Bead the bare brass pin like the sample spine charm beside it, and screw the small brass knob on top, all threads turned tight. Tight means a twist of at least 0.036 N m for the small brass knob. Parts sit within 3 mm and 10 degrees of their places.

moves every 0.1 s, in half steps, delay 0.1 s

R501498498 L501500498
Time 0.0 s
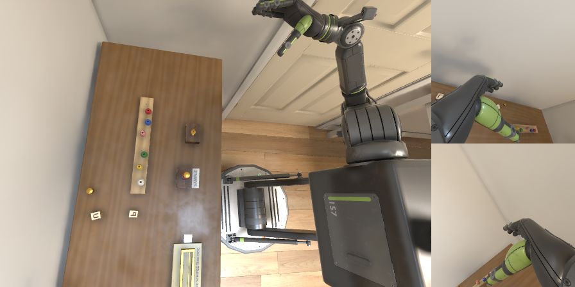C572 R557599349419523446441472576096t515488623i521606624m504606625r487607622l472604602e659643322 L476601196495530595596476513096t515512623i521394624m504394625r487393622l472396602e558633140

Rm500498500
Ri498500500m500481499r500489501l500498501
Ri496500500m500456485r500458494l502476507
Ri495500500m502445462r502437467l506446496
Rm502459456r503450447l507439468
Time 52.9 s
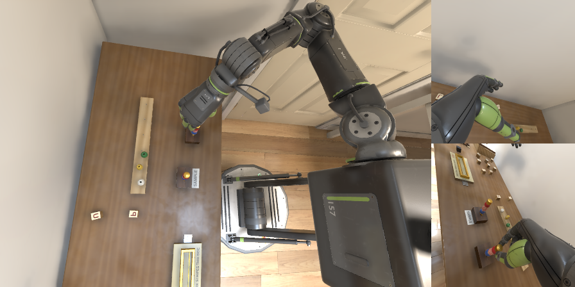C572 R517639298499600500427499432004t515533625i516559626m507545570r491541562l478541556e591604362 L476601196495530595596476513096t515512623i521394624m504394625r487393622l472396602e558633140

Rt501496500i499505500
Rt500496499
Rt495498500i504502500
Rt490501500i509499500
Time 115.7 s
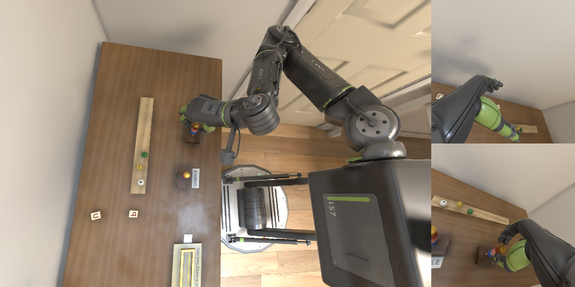C572 R517639297499600500410499543029t516525624i524568625m507570625r490541561l478540555e571615352 L476601196495530595596476513096t515512623i521394624m504394625r487393622l472396602e558633140

Rm499500500
Rr500499503
Rr500500502l500500502
hold
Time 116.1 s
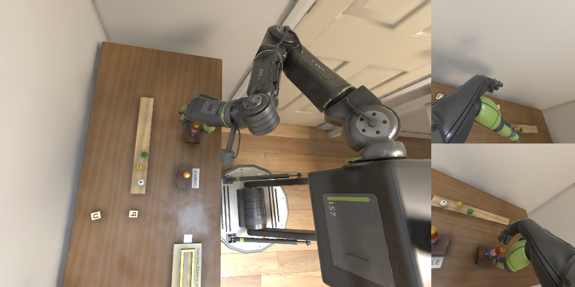C572 R517639297499600500410499543031t515524625i524569625m506570625r490540565l478540558e571615352 L476601196495530595596476513096t515512623i521394624m504394625r487393622l472396602e558633140

Rr500500501
Rl501499502
R502492501500498500500t500494500i500507500m500506500l501499501
R503472503498494499500e502476507
R502454507496490499500i500505500e507458517
R501454511489480501500e533456529
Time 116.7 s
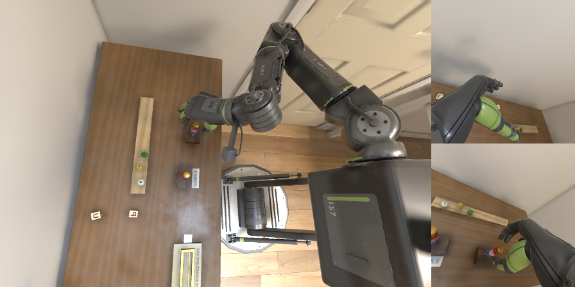C572 R517633297499600498407500537042t515518625i524576626m506576625r490540566l479539559e572611354 L476601196495530595596476513096t515512623i521394624m504394625r487393622l472396602e558633140

R500462515483472501500e558460537
R498468518481470500500e568462538
R498472520479470502500e570462530
R496478520479468502500
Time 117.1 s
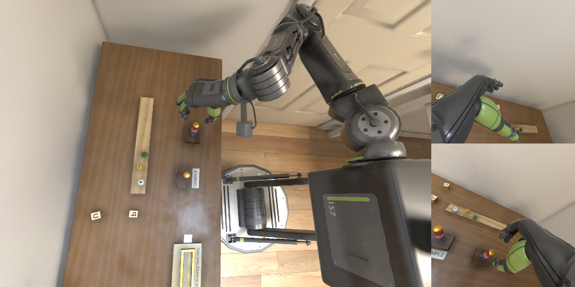C572 R517627301501599483401503515043t515518625i524576626m506576625r490540566l479539559e586603361 L476601196495530595596476513096t515512623i521394624m504394625r487393622l472396602e558633140

R496478520480468502500
R495478522480470502500
R495478522480470502500
R495478524480470502500
